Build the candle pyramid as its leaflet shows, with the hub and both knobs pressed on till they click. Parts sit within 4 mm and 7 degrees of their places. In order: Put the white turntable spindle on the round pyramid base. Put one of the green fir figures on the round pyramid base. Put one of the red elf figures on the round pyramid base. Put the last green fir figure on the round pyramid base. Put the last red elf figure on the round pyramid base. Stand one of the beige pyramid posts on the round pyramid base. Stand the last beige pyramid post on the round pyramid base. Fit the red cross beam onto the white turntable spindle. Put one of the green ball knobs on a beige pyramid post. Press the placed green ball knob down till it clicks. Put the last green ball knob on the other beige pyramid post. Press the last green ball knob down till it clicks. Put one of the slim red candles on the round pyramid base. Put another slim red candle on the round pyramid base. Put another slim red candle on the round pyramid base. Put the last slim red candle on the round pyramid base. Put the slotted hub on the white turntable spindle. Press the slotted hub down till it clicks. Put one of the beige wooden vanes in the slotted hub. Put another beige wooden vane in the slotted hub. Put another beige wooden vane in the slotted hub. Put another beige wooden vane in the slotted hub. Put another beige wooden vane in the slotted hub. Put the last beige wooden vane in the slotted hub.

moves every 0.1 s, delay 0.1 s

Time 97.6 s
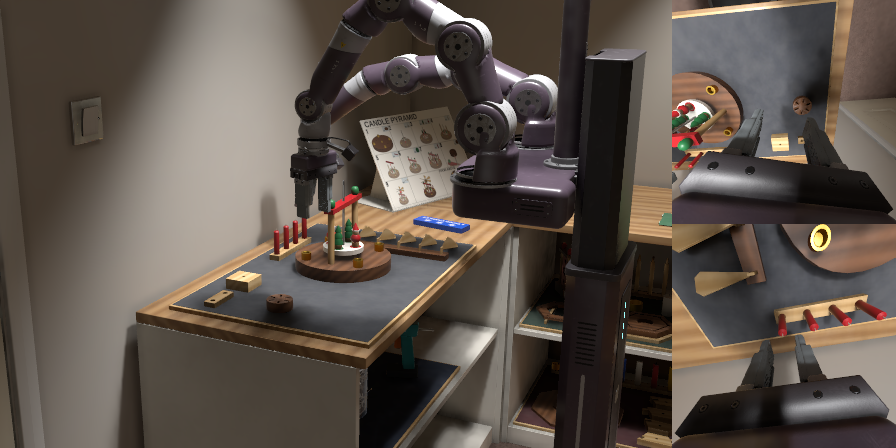C516 R480648819485599507458500409032e545557791 L490622707500600500435500424057e531509691

R501502500
hold
hold
R501506500
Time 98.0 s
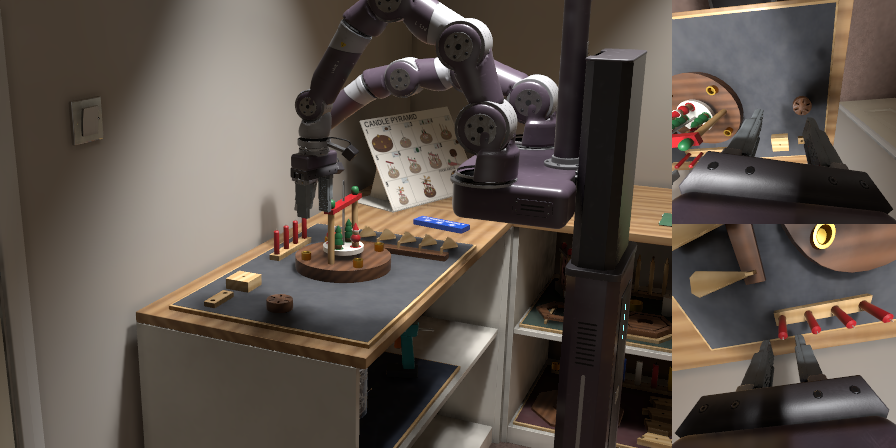C516 R480650819484598507458500409032e545559791 L491622707500600500435500424057e531509691

R501513500
R501519500
R501520500
R501517500
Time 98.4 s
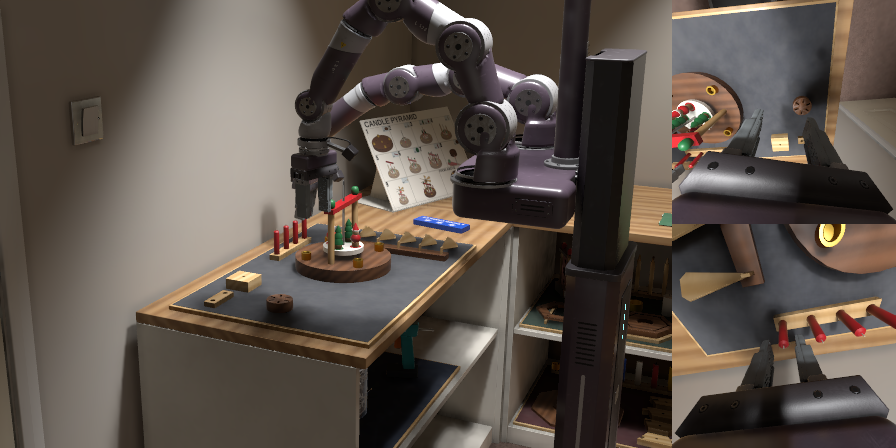C516 R480656819484598507458500409032e544563791 L491622707500600500435500424057e531509691

R501511500
R501505499
hold
hold
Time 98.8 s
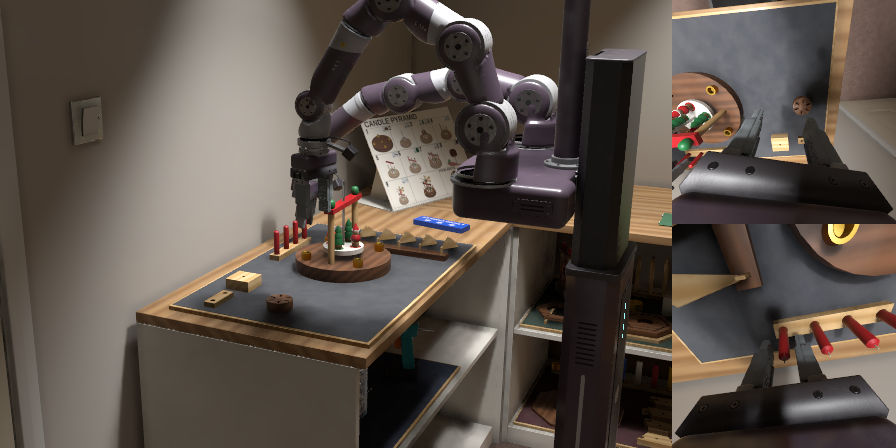C516 R480661819484598507458500409032e544568791 L491622707500600500435500424057e531509691

R502499500500500500468
R502499500
hold
hold
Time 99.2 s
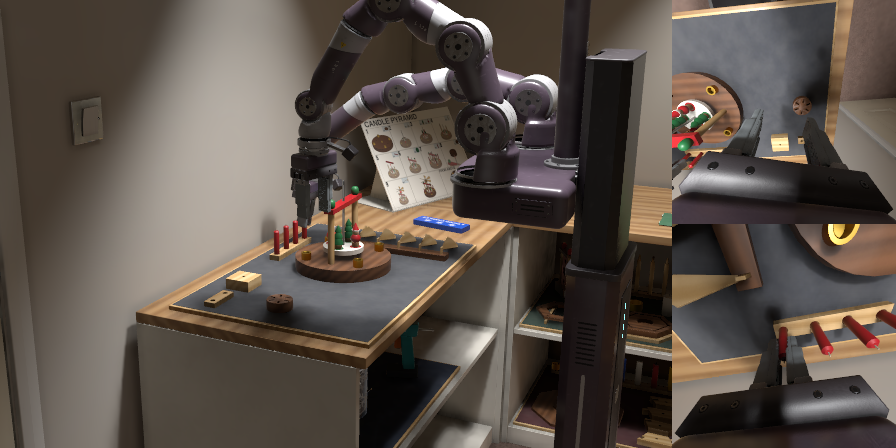C516 R480661819484598507458500409013e544568791 L491622707500600500435500424057e531509691

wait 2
R501491499
R502481498
R507471490
R513466480
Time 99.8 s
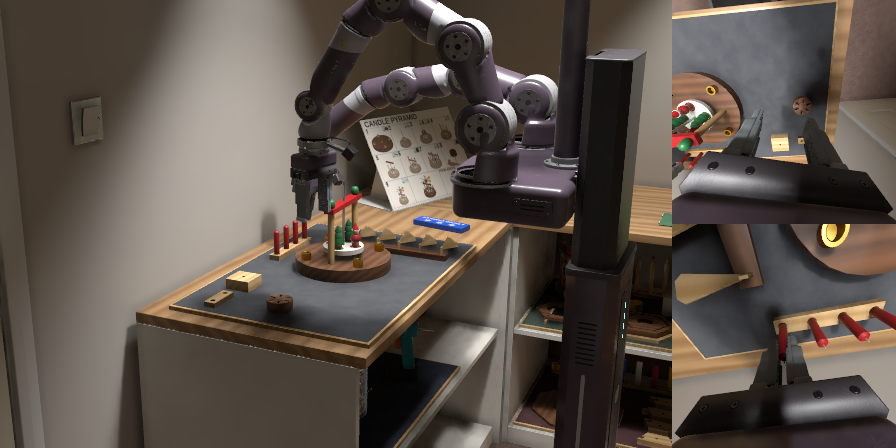C516 R480656818484598507458500409013e544565791 L491622707500600500435500424057e531509691

R522469467
R529476457
R531481455
R528485458
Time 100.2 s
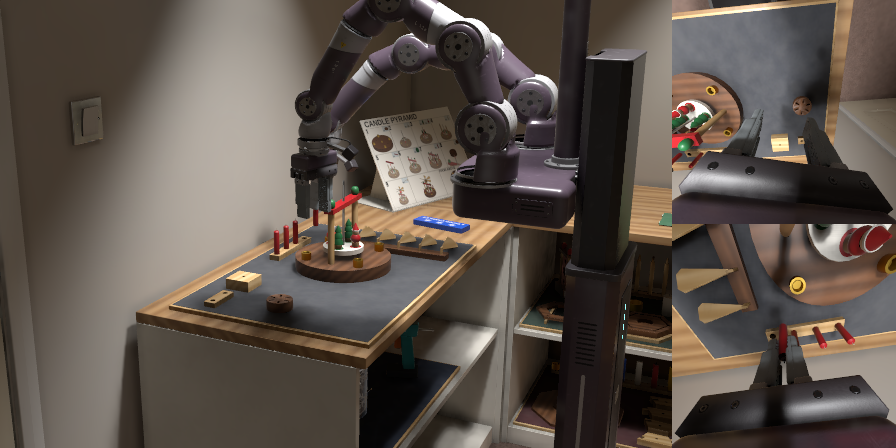C516 R489644803483598508458500409013e548544784 L491622707500600500435500424057e530509691

R520499470
R512512483
R505514493
R502509498
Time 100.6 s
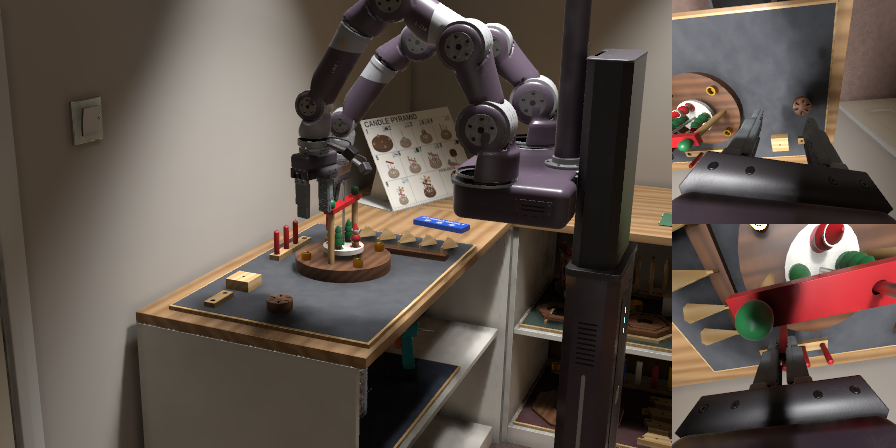C516 R497645793484598508458500409013e551536777 L491622707500600500435500424057e530509691

R501504500
R502501500
hold
hold
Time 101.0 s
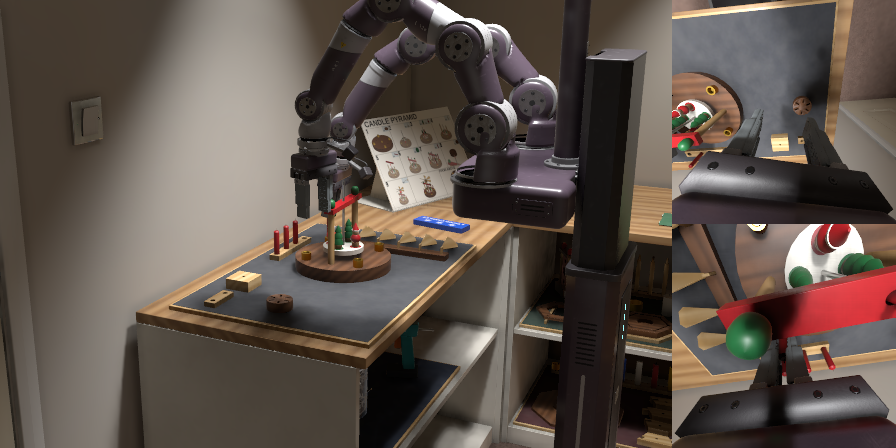C516 R497647792484598507458500409013e551538777 L491622707500600500435500424057e530509691

hold
R501500500
R501502500
R501503500
R501503499
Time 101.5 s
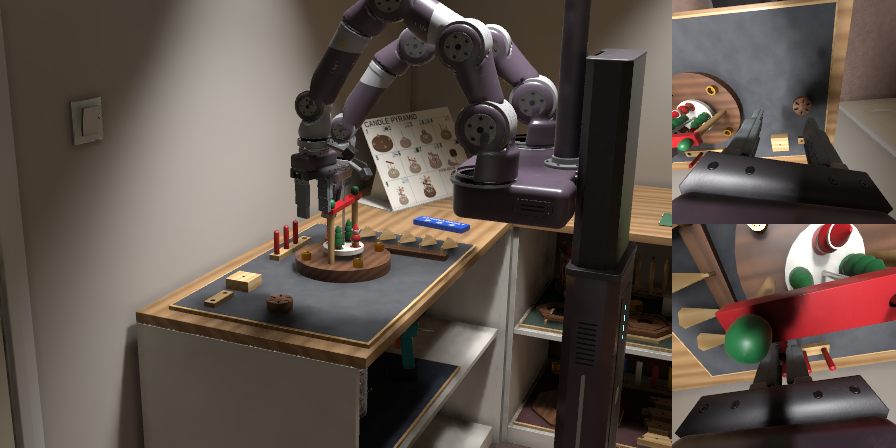C516 R497647793484598507458500409013e551538777 L491622707500600500435500424057e530509691

R501504499
R501505500
R501504500
R501504500
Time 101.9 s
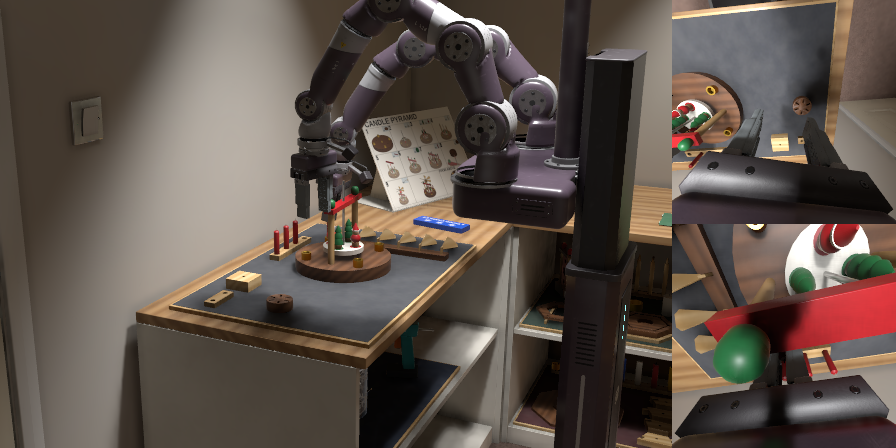C516 R497650792484598507458500409013e550540777 L491622707500600500435500424057e530509691

R501504500
R501504500
R501503500
hold
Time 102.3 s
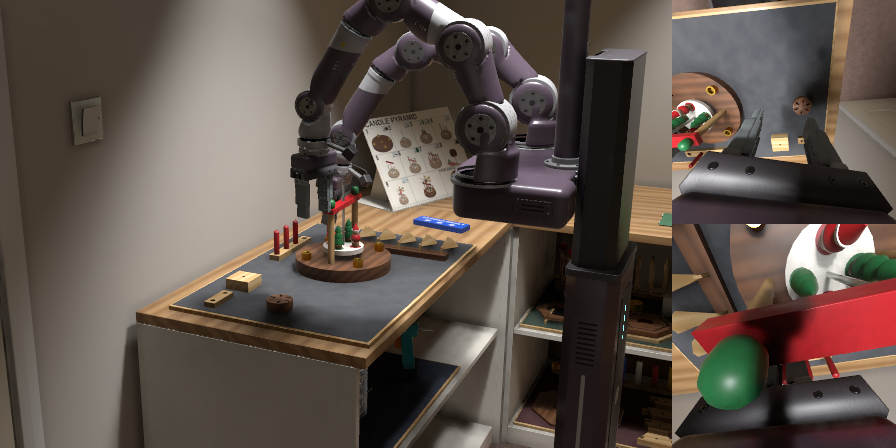C516 R497652792484598507458500409013e549541777 L491622707500600500435500424057e530509691

hold
hold
R501499500500500500511
hold
hold
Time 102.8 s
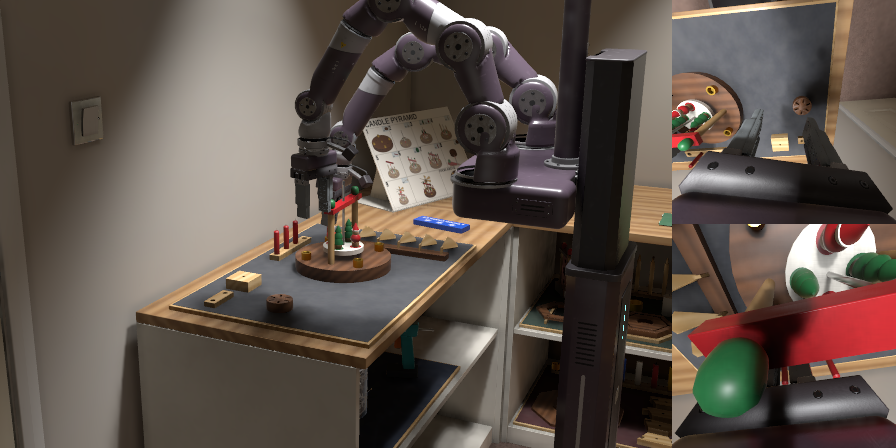C516 R497652792484598507458500409024e549542777 L491622707500600500435500424057e530509691

hold
R501494499
R501485499
R496475503
